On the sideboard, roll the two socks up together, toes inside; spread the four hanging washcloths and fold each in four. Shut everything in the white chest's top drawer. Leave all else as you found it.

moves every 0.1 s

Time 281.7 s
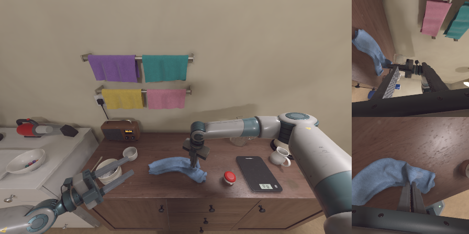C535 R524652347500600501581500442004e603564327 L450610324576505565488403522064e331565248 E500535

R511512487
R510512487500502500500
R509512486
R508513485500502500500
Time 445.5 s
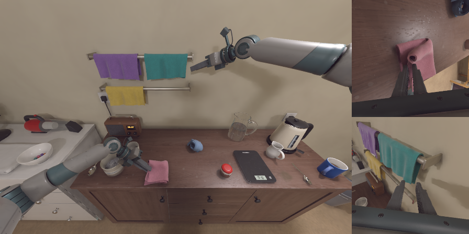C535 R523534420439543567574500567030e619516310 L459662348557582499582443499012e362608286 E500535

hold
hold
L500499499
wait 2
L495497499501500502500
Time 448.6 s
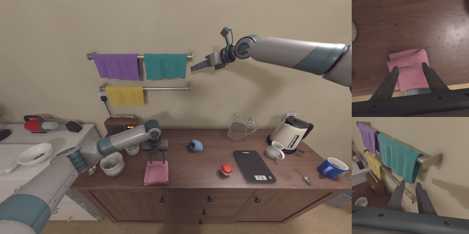C535 R523534420439543567574500567030e618515309 L471654355499600503600501499070e394599319 E500535

L499507490512500500500
L499509489514501500500e488508489
L500508489514501499500
L499508490514500499500
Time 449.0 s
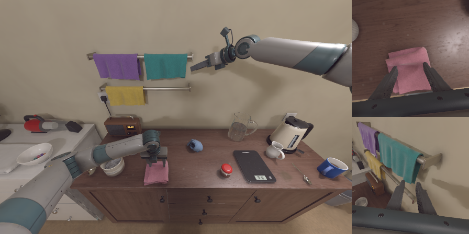C535 R523534420439543567574500567030e618515310 L470657351500598520600501498070e390602315 E500535

L500508491514500499500
L500510493511500500500
L500513496507500500500
L500512499
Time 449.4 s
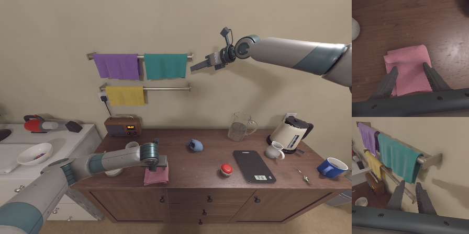C535 R523534420439543567574500567030e618516310 L471661349500594533600500499070e388607311 E500535

L500510501
L499506501501500500500
hold
hold
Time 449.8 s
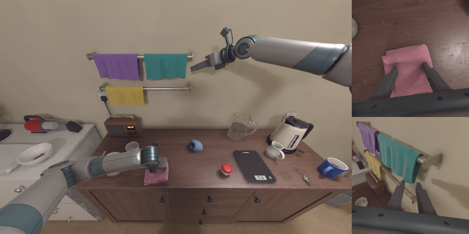C535 R523534420439543567574500567030e618516310 L470664350500594534600500499070e387608310 E500535

L500499499
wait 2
L500500499
L500501499
hold
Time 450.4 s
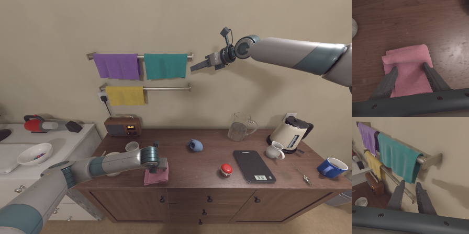C535 R523534420439543567574500567030e618516310 L471664350500594535600500499070e387608310 E500535

L500501499
L500501499
hold
hold
L499501499
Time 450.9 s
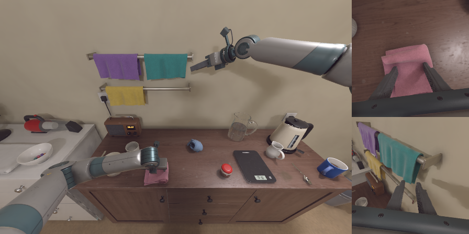C535 R523534420439543567574500567030e618516310 L471664350501594535600500499070e387608310 E500535

hold
hold
hold
L500501499
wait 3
L499500501
L499501505
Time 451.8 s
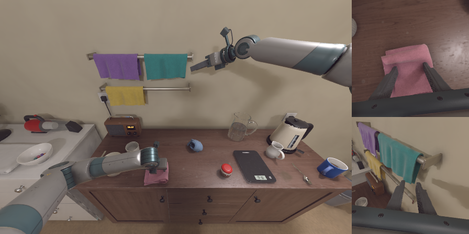C535 R523534420439543567574500567030e618516310 L470665350501594535600500499070e387609309 E500535

L497501511
L496501516
L495500520
L495500521500500500500
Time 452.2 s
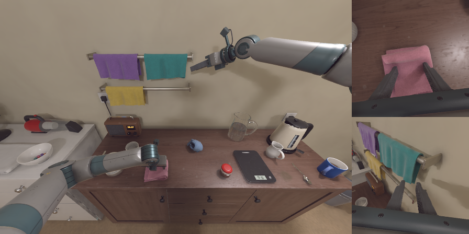C535 R523534420439543567574500567030e618516310 L469665355500594534600500499070e387608310 E500535

L495500522
L495500522
L495500522500500500500
L495501521
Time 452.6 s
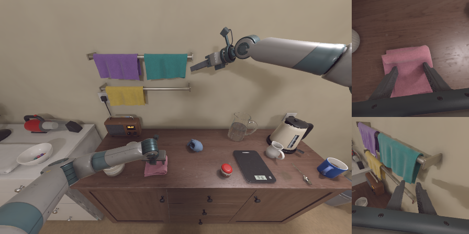C535 R523534420439543567574500567030e618516310 L468665363500594534600500499070e388606312 E500535

L495501519
L496500515
L497500511
hold
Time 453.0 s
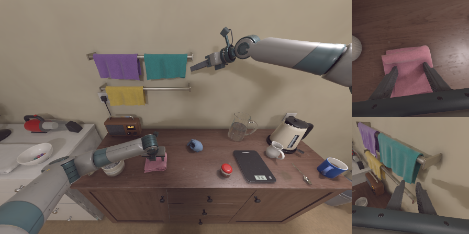C535 R523534420439543567574500567030e618516310 L467665369500594534600500499070e388605313 E500535

hold
hold
L499500501
L498500506
L497501513
